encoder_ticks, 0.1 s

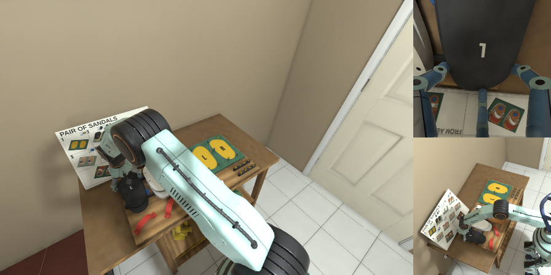R joints 0 50 75 -5 34 -45, 648 -17 40, 23 -5 -97, 65 75 11, 85, tips 0 -69 145, 54 32 147, -16 11 146. Torso joints 278. Base. Camera 23 142 737, 46 -61 -65, -80 -60 0
2053,2617,2903,1994,2435,1531,85,0,-69,145,54,32,147,-16,11,146,278,0,0,2048

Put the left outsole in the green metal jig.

2053,2611,2904,1995,2440,1530,70,0,-63,145,45,23,148,-16,10,146,278,0,0,2048
